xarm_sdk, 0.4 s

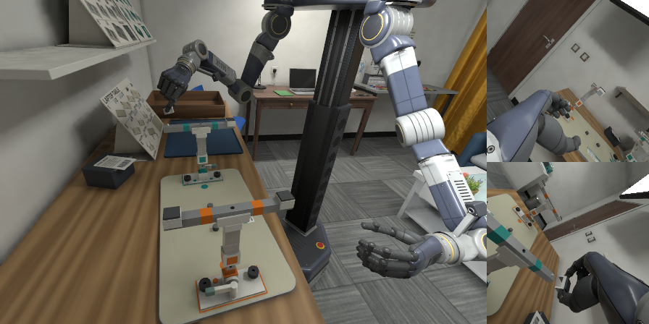R 592 -157 1079, 55 -4 -84, 50 82 29, 12, tips 17 27 124, 18 63 126, 7 45 62, -10 43 56, -22 42 51. L 434 447 933, 33 -94 -7, -94 -33 -6, 51, tips 15 -14 124, 21 -80 126, 4 -80 126, -12 -80 122, -27 -82 109. Base. Camera 866 513 1298, -58 -64 -51, -76 65 5
right.set_servo_cartesian([592.5, -157.1, 1079.5, 161.0, 27.8, 139.7])
right.set_gripper_position(105)
right.move_thumb(16.5, 27.3, 124.3)
right.move_index(18.3, 63.2, 125.7)
right.move_middle(6.8, 45.1, 62.5)
right.move_ring(-10.1, 43.0, 55.9)
right.move_little(-21.8, 41.7, 51.2)
left.set_servo_cartesian([434.1, 446.6, 932.8, -142.2, -84.6, -108.5])
left.set_gripper_position(451)
left.move_thumb(15.3, -13.8, 124.4)
left.move_index(20.9, -79.8, 125.7)
left.move_middle(3.5, -79.8, 125.9)
left.move_ring(-12.1, -80.0, 121.6)
left.move_little(-27.3, -81.8, 109.5)
base.move(0.0, 0.0, 0.0)

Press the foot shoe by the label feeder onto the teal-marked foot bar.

right.set_servo_cartesian([607.5, -128.1, 1059.6, 164.6, 38.6, 147.7])
right.set_gripper_position(0)
right.move_thumb(20.5, 49.3, 117.3)
right.move_index(18.8, 42.8, 118.0)
right.move_middle(6.8, 45.2, 62.4)
right.move_ring(-10.4, 42.5, 56.0)
right.move_little(-21.2, 40.9, 51.4)
left.set_servo_cartesian([434.1, 446.8, 932.7, -142.1, -84.6, -108.6])
left.move_thumb(15.5, -13.5, 124.4)
left.move_index(21.0, -79.6, 125.7)
left.move_middle(3.9, -80.3, 125.8)
left.move_ring(-12.2, -80.5, 121.7)
left.move_little(-27.3, -81.9, 109.4)
base.move(0.1, 0.1, 0.0)
